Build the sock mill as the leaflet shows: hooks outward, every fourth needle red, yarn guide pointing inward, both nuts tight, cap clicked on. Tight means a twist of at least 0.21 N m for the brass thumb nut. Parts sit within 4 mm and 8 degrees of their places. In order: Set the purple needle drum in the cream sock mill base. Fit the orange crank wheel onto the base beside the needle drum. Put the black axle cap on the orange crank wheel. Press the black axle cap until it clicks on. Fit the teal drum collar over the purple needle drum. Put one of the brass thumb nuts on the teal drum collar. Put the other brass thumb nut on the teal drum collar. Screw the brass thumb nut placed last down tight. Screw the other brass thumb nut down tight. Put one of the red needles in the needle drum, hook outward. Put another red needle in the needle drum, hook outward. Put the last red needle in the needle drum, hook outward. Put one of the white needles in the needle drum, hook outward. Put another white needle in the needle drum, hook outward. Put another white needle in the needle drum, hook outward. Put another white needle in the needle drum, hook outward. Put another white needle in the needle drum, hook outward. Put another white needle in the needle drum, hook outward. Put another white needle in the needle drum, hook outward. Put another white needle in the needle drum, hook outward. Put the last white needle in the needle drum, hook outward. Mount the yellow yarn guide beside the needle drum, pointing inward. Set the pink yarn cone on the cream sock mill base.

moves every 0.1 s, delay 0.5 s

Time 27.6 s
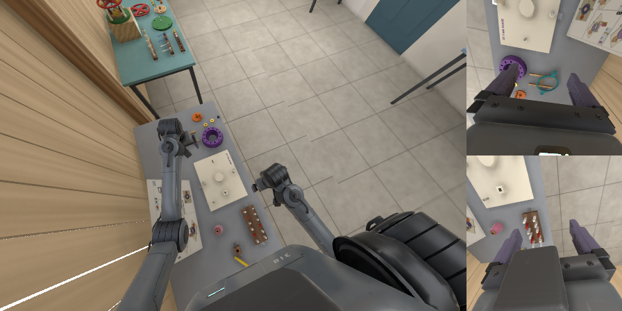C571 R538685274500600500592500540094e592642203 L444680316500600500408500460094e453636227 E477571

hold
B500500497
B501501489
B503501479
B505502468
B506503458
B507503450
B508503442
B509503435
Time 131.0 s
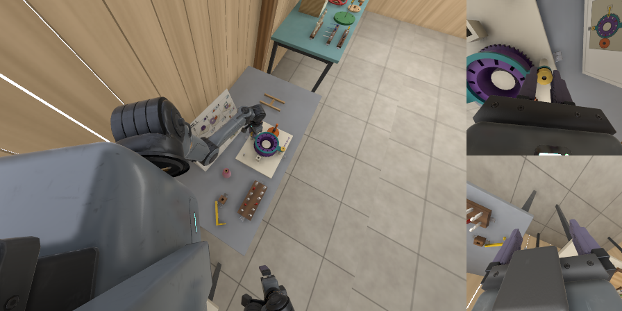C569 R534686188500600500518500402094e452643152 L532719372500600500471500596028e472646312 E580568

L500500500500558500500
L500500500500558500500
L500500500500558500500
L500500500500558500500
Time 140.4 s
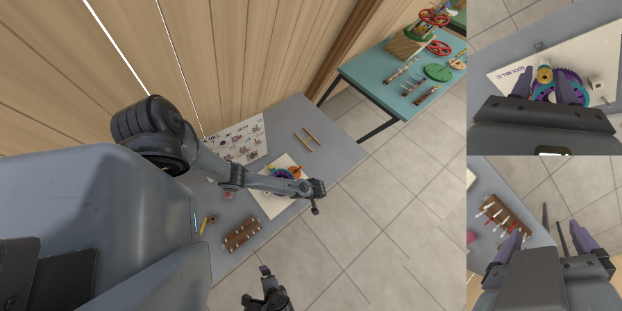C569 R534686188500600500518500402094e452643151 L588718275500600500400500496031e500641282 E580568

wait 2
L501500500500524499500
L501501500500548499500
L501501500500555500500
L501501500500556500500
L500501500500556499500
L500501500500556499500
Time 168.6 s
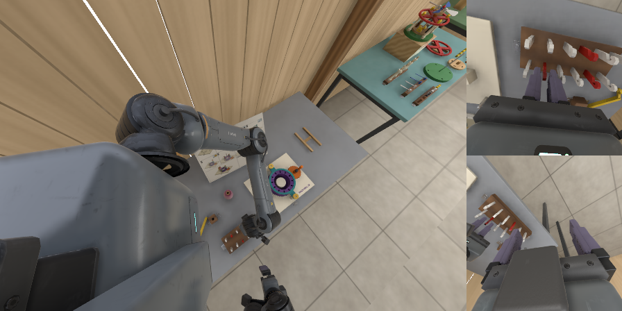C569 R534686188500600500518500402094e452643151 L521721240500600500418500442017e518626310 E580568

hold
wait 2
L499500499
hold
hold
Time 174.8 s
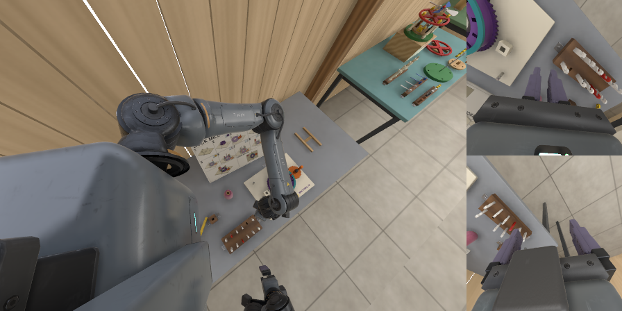C569 R534686188500600500518500402094e452643151 L532706252501600500447500415017e529606320 E580568

hold
hold
B498499495
B493497483
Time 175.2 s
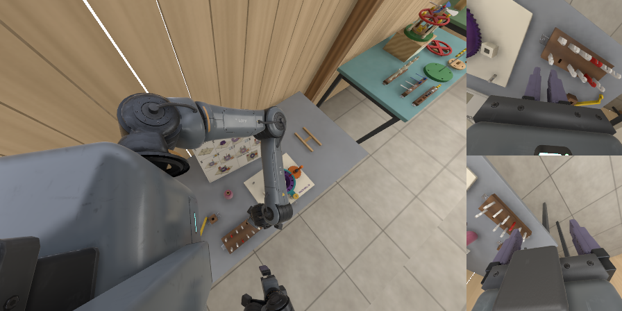C569 R534686188500600500518500402094e452643151 L529706249501600500440500420017e530607317 E580568

B485495466
B479494451
B475492441
B473491437
B474492439
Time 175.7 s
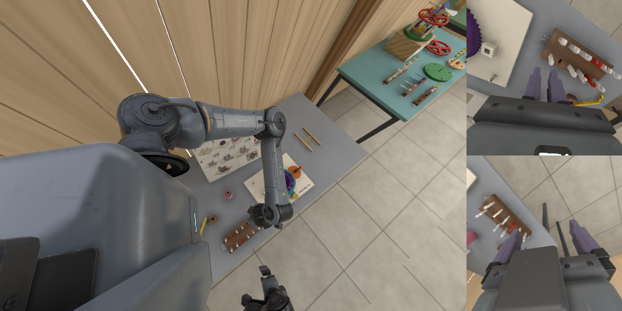C569 R534686188500600500518500402094e451643151 L529706249501600500440500420017e530607316 E580568

B477493447
B483495460
L501500501 B490497477
hold
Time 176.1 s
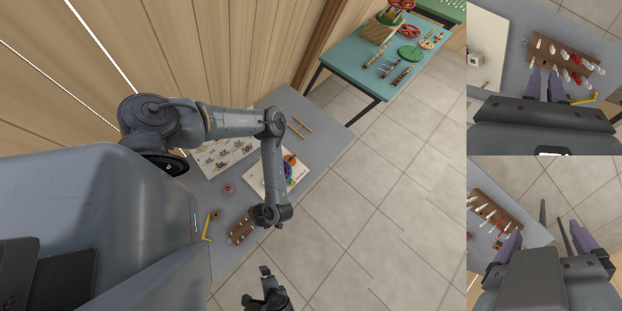C569 R534686188500600500518500402094e449643151 L529706249500600500440500420017e531607314 E580568

hold
hold
hold
hold
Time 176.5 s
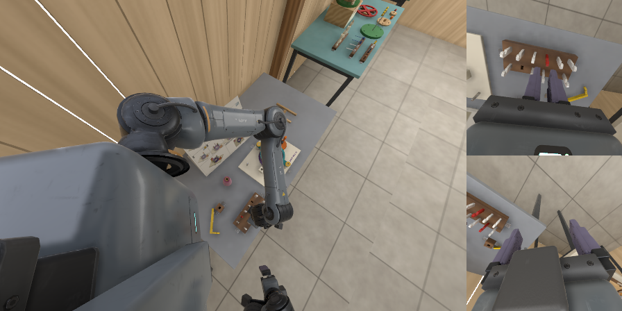C569 R534686188500600500518500402094e451643152 L528706249500600499440500420017e530607317 E580568

hold
L500511500
L501521500
L500525500
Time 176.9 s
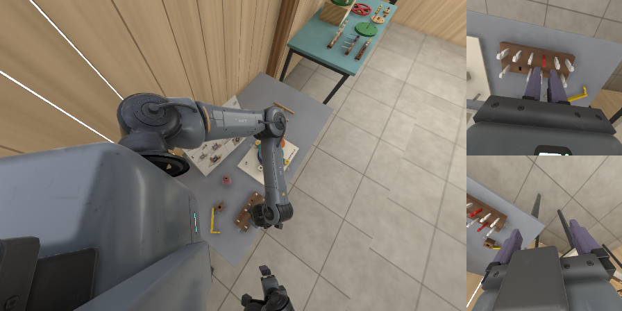C569 R534686188500600500518500402094e452643151 L529706249501600500440500420017e530607317 E580568

L501524500501500500500
L500522500
L500518500
L500510501
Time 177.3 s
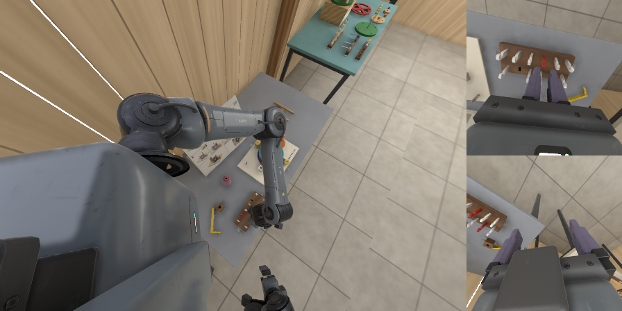C569 R534686188500600500518500402094e452643151 L529709249500600500440500420017e529609316 E580568

hold
L500500500
L500500500499500500483
hold
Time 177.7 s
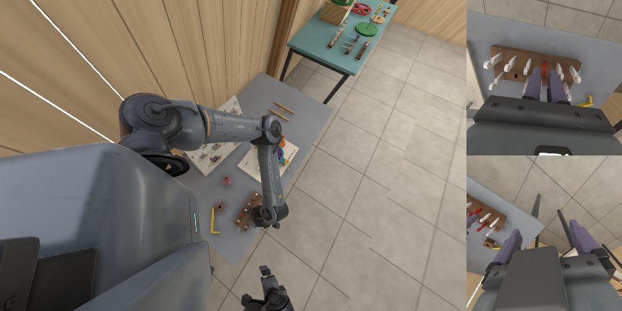C569 R534686188500600500518500402094e452643151 L529720249500600501440501420017e527613313 E580568

L500500500500500500500
hold
hold
hold
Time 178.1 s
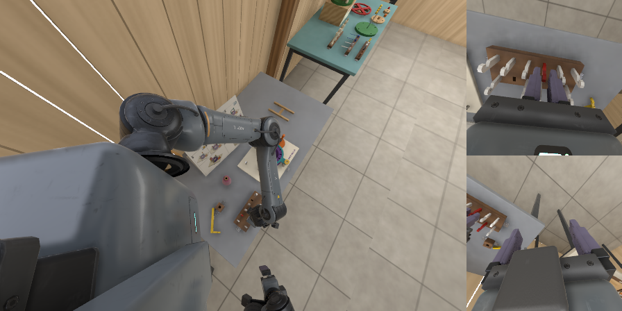C569 R534686188500600500518500402094e452643151 L529721249500600500440500420017e527614314 E580568

hold
hold
L500484500
L500468500
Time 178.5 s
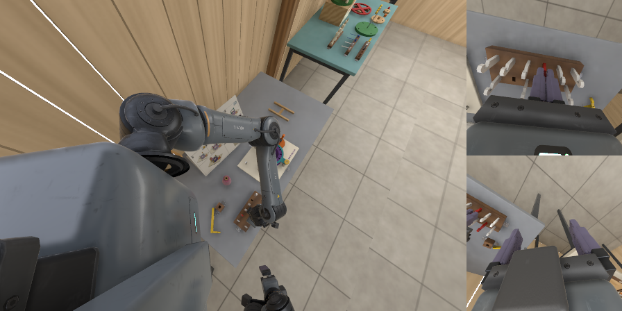C569 R534686188500600500518500402094e452643151 L529721249500600500440500420006e527614314 E580568

L501458501500499500500
L501455505500495501500
L504460518500480501500
L506470532501464500500e497477531
L507485541501455500500e491479535
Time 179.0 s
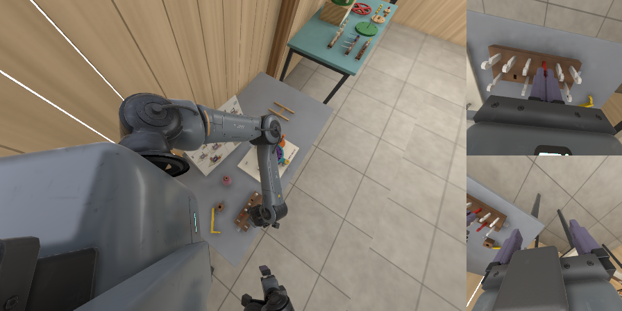C569 R534686188500600500518500402094e452643151 L529714249501600500440500420006e528611315 E580568

L509497544500451501500e481489539
L508502545499449501500e473496539
L508503545500448500500e471497536
L509503545501449499500e471496532
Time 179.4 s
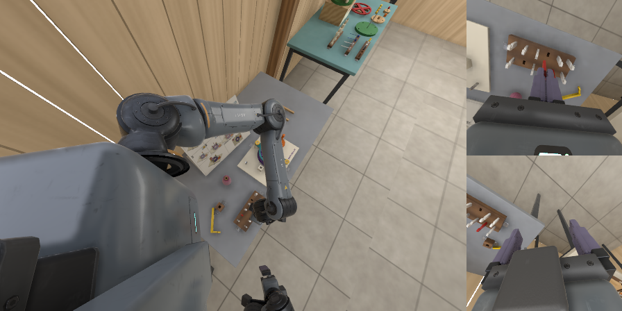C569 R534686188500600500518500402094e452643152 L530697257500600500467500406005e529602325 E580568

L509503544500449500500e470496529
L509503544500449500500e471495526
L509503545500449500500e471496523
L509503544500449500500e470498521
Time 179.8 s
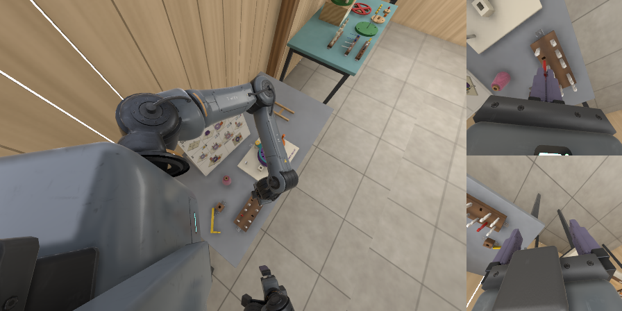C569 R534686188500600500518500402094e452643152 L534696276500600500542500409005e518598342 E580568

L508503545500449500500
L508502545500449500500
L509502545500449500500
L509503544501449500500
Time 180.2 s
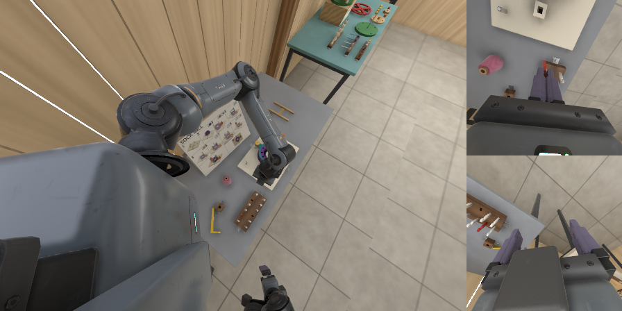C569 R534686188500600500518500402094e452643152 L538698296500600500594500467005e505596354 E580568

L509503544501449500500
L509502544500450500500
L508503543500452499500e491495505
L506509533500463499500
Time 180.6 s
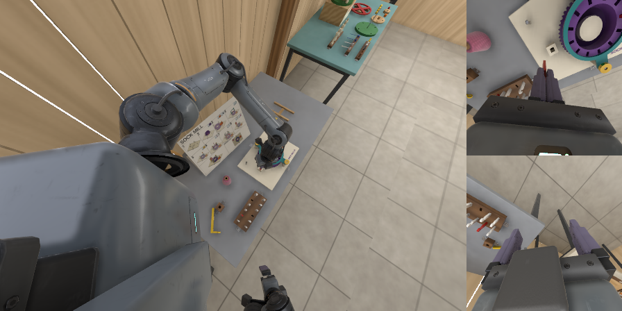C569 R534686188500600500518500402094e452643152 L542699316500600500590500543005e493595360 E580568

L505513521500475500500
L502510509500487500500
hold
hold
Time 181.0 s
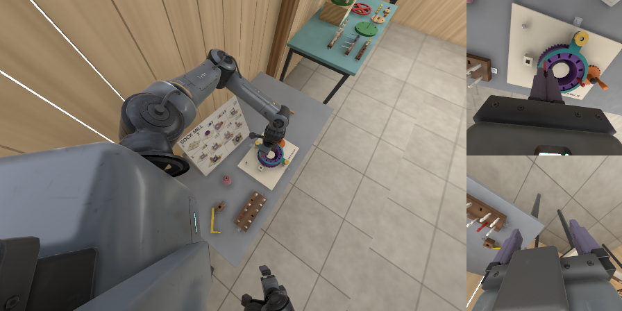C569 R534686188500600500518500402094e452643151 L545700336500600500534500594005e488594363 E580568

hold
L499504500501501501500
L498507500
L499508499
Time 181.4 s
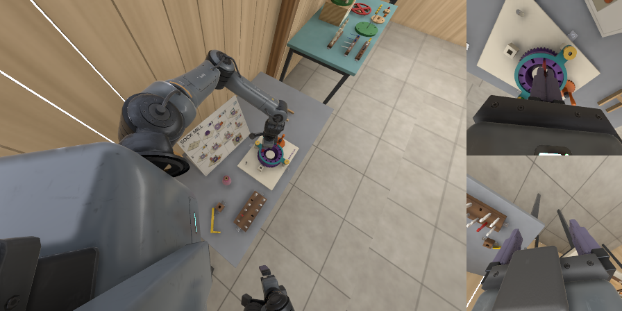C569 R534686188500600500518500402094e452643151 L547704342500600500511500599005e488595363 E580568

L500509500
L500513500
L499518500
L499520499
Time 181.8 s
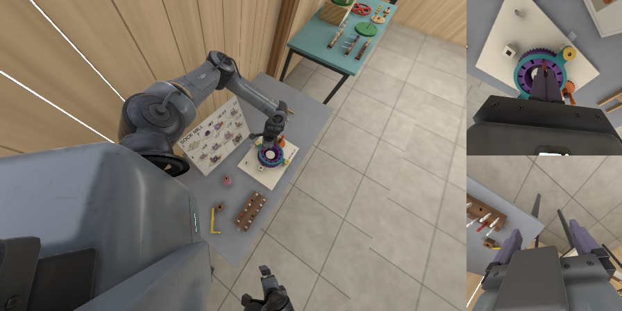C569 R534686188500600500518500402094e452643151 L546706342500600501512499599005e488596362 E580568

L500518500
L500510500
L500503500
hold
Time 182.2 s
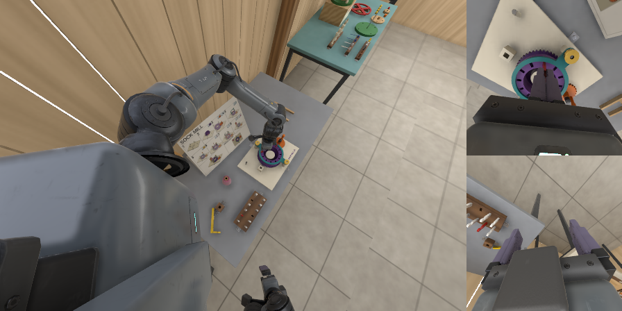C569 R534686188500600500518500402094e452643151 L546712342500600501512499599005e489599360 E580568

hold
hold
hold
hold
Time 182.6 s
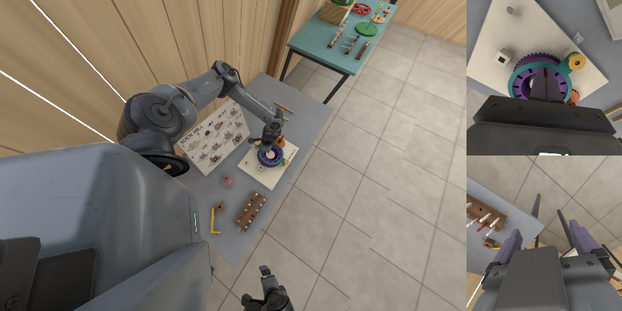C569 R534686188500600500518500402094e452643151 L546717342500600501512499599005e491601359 E580568

hold
hold
hold
L501500500500500500510
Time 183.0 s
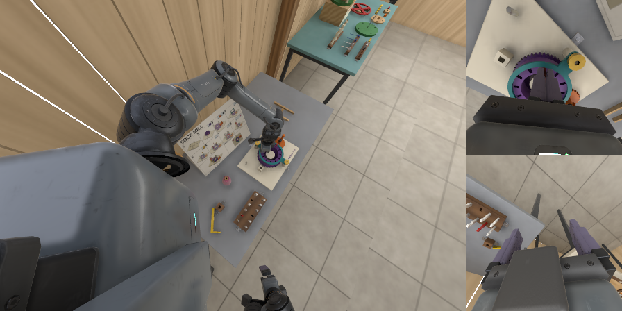C569 R534686188500600500518500402094e452643151 L546717342500600501512499599005e490601359 E580568

L501500500500500500509
L500500500
hold
hold
hold
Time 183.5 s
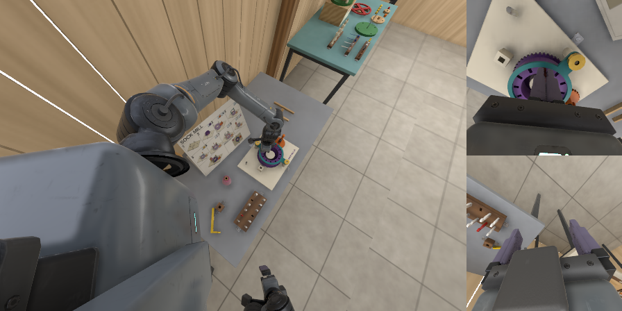C569 R534686188500600500518500402094e452643151 L546717342500600501512499599005e491601359 E580568

L500492500500501500500
L499478498500502500500
L496475488500513500500
L490485472500533501500
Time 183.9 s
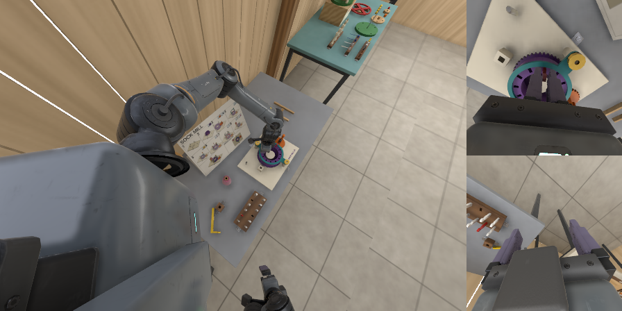C569 R534686188500600500518500402094e452643151 L546717342500600501512499599014e491601359 E580568

L486495459500546501500e506496500
L484500456500549500500e509499497
L485501457500550500503
L485502457500550501500
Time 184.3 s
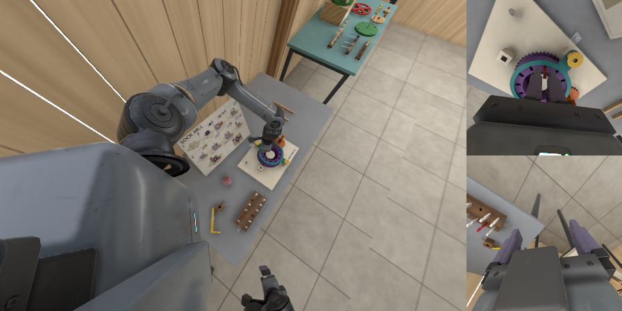C569 R534686188500600500518500402094e452643151 L546710341500600501516499599014e489598361 E580568

L485502456500550501500
L484502456499550501500
L484502457499550501500e519506487
L484502457500550500500e522506485
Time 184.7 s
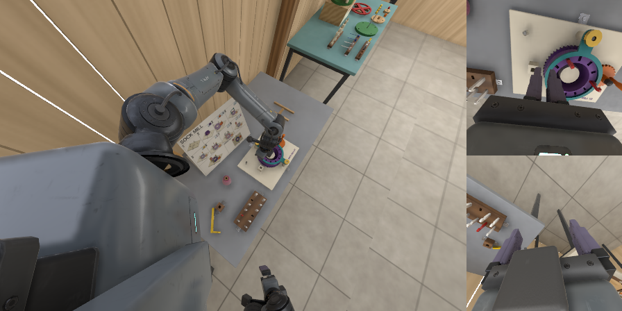C569 R534686188500600500518500402094e452643151 L539708323500600501575499566014e492597360 E580568

L485501456500550500500e523508482
L484502456500550500500e524509478
L485502457500550500500e526508475
L485502457500549501500e527509472
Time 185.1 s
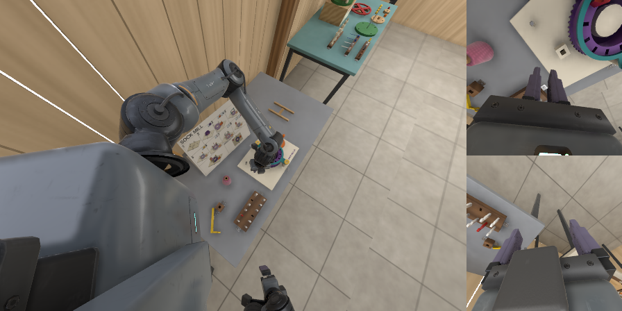C569 R534686188500600500518500402094e452643151 L533709304500600501600500495017e499601355 E580568

L484502456500549501500e528508468
L484501456499550500500e528506464
L485501457499550500500
L484502457500549500500
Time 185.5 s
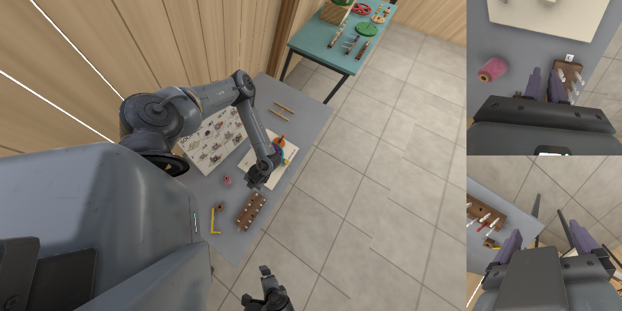C569 R534686188500600500518500402094e452643151 L526710284501600501567500426017e510604346 E580568

L487505462500542500500
L490511472500532500500
L494511485500519500500
hold
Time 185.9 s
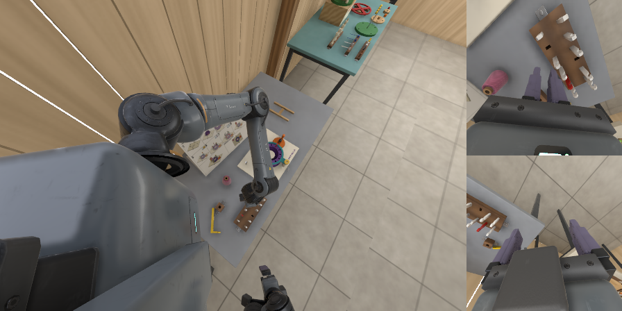C569 R534686188500600500518500402094e452643151 L519710265501600500497500400017e522607330 E580568

L500501499500501500500
hold
hold
L500507501500500501500
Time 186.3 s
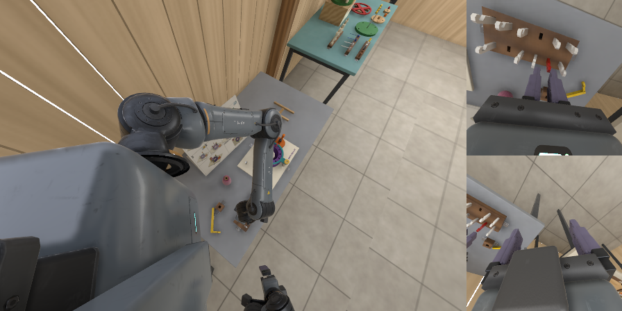C569 R534686188500600500518500402094e452643151 L514714250501600500443500418017e528611315 E580568

L501513501
L501515501
L501514500
L500508500
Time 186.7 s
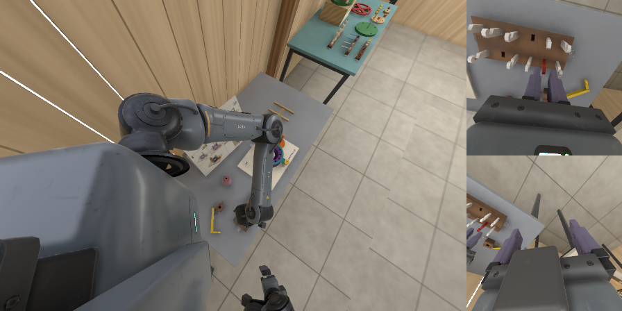C569 R534686188500600500518500402094e452643151 L514714249501600500440500420017e528611315 E580568

hold
hold
L500500500500500500483
hold
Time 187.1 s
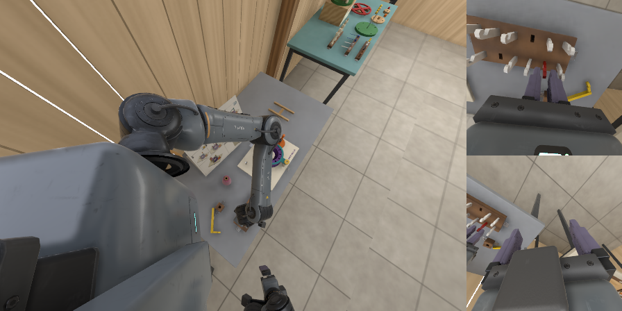C569 R534686188500600500518500402094e452643151 L514720250500600500440500420017e527613314 E580568

hold
hold
hold
hold
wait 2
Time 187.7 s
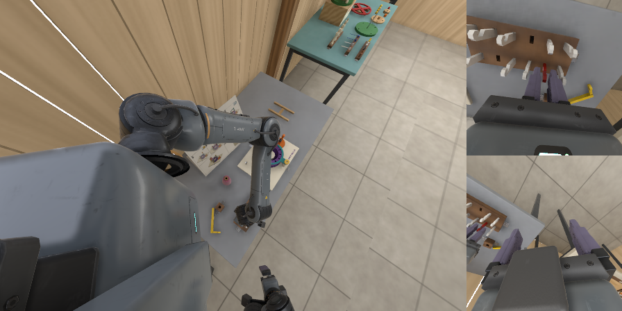C569 R534686188500600500518500402094e452643151 L514721250500600500440500420017e527613314 E580568

L500483500
L500465501
L502455502
L504453506500501501500
L515462522500504501500
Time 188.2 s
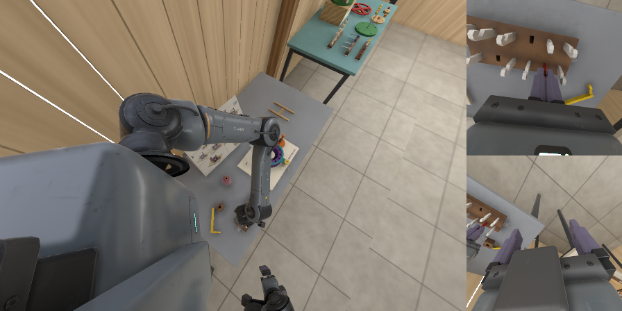C569 R534686188500600500518500402094e452643151 L514721250500600500440500420006e527613314 E580568

L527475539501507500500e499466537
L534489550501509500500e491467543
L537499553500510500500
L538503555500511500500
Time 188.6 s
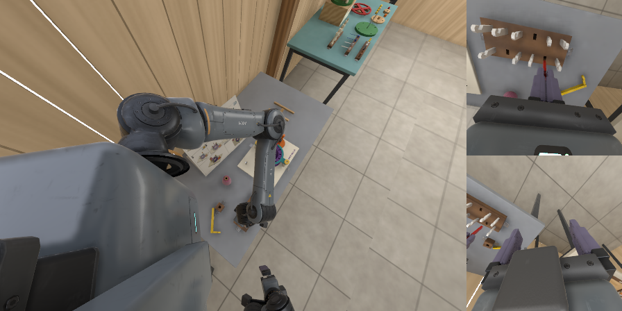C569 R534686188500600500518500402094e452643152 L515703251500600499439499420006e530605318 E580568

L538504555500511500500
L538504555500511500500
L537504555500511500500
L538504555500511500500
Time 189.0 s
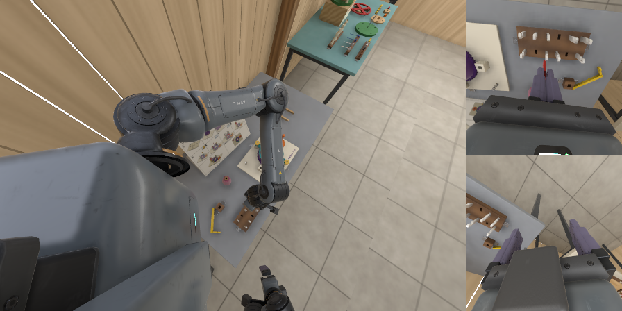C569 R534686188500600500518500402094e452643152 L528697271500600500430500429006e526591336 E580568

L538503554500511500500
L537503554500511500500
L536505552500510499500e502493500
L528510540500508499500
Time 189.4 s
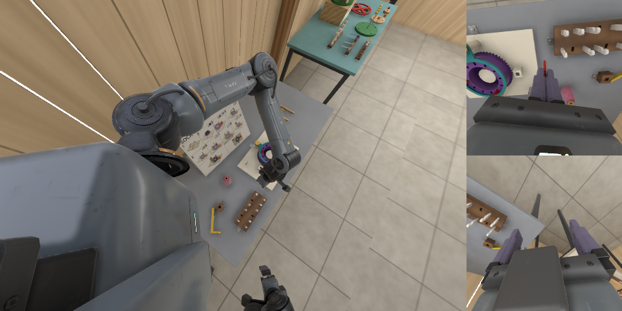C569 R534686188500600500518500402094e452643152 L545699296499600500419499442005e518584348 E580568

L518513526500505500500
L507510511
L502503503
hold
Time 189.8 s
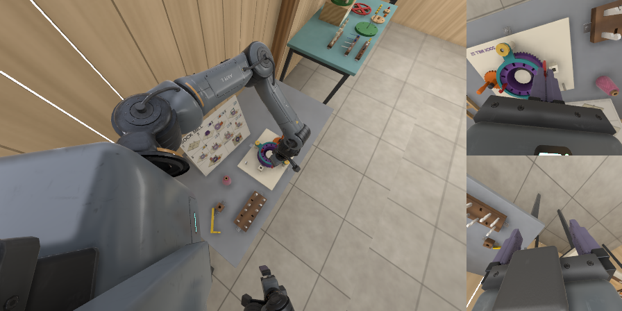C569 R534686188500600500518500402094e452643151 L561700320499600500410499456005e517580350 E580568

hold
L500500499
hold
L500500499
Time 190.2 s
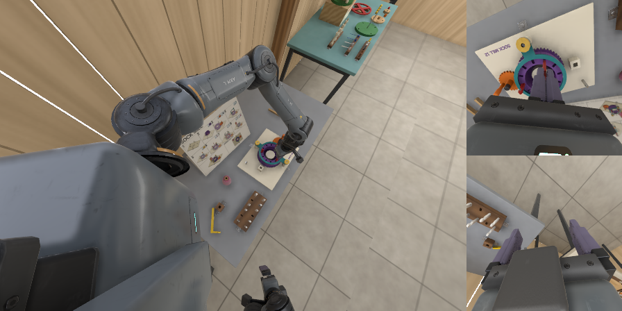C569 R534686188500600500518500402094e452643151 L566704327499600500409499460005e518582348 E580568

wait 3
L499504499501501499500
L499508499e497508500
L499509499e496511500
L499509500e496510500
L500513501e499510497
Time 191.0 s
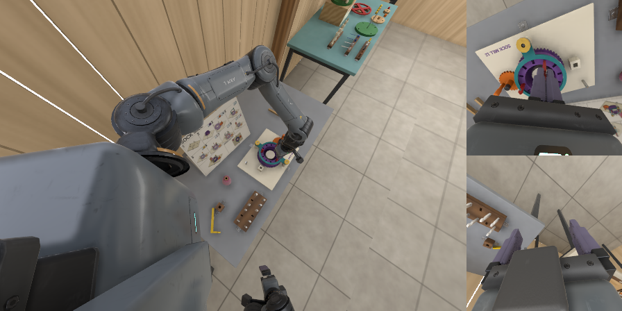C569 R534686188500600500518500402094e452643151 L566704327499600500409499460005e518582348 E580568

L500518500e503511493
L501520499
L500518499
L500510500
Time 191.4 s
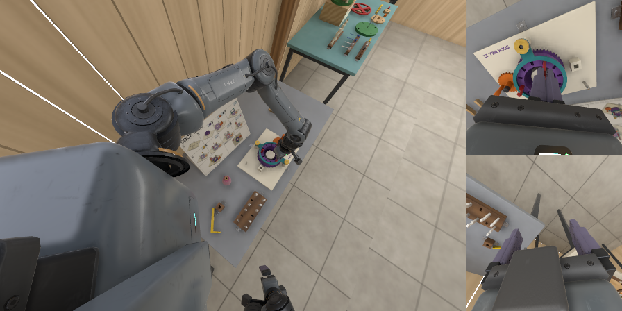C569 R534686188500600500518500402094e452643151 L566707326500600501408500460006e517586348 E580568

L500503500
hold
hold
hold
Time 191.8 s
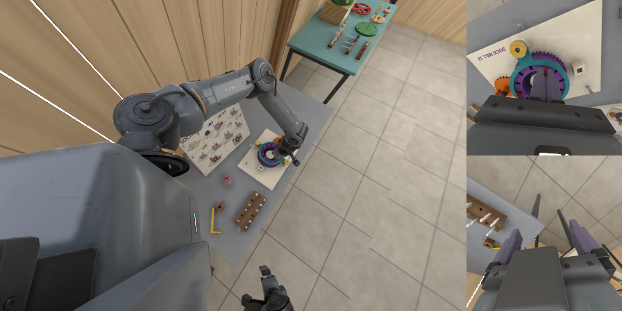C569 R534686188500600500518500402094e452643151 L566715326500600501408500460005e519591344 E580568

hold
L500500501
hold
hold
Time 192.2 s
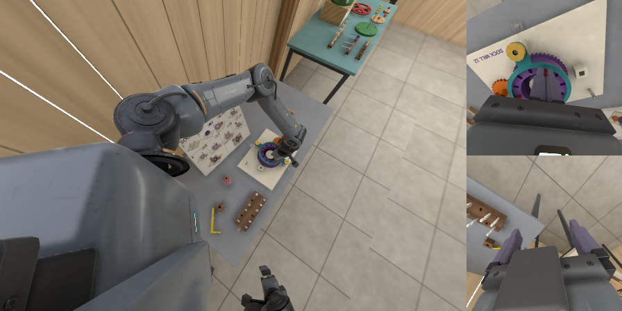C569 R534686188500600500518500402094e452643151 L566717326500600501408500460005e519592344 E580568

hold
hold
hold
L500500501500500500510
